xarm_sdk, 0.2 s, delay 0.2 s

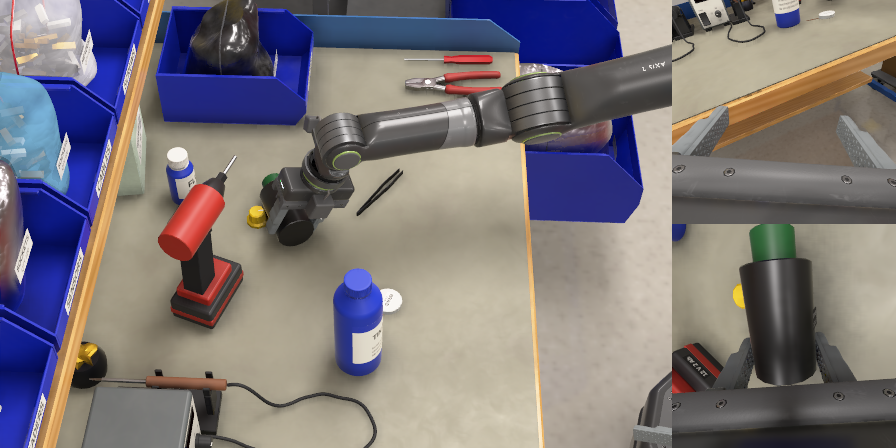R 654 -659 30, 27 -27 -92, -87 34 -35, 58. L 584 -40 28, 42 -85 -31, -90 -34 -27, 110. Camera 1332 245 1387, -41 -49 -77, -75 66 -2
right.set_servo_cartesian([653.7, -659.4, 30.0, -159.0, -8.5, -114.7])
right.set_gripper_position(444)
left.set_servo_cartesian([584.1, -39.7, 27.9, -139.5, -65.6, -107.1])
left.set_gripper_position(850)

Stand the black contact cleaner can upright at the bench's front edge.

right.set_servo_cartesian([649.3, -658.7, 37.9, -158.6, -8.4, -114.7])
right.set_gripper_position(367)
left.set_servo_cartesian([584.0, -39.6, 27.8, -139.3, -65.6, -107.2])
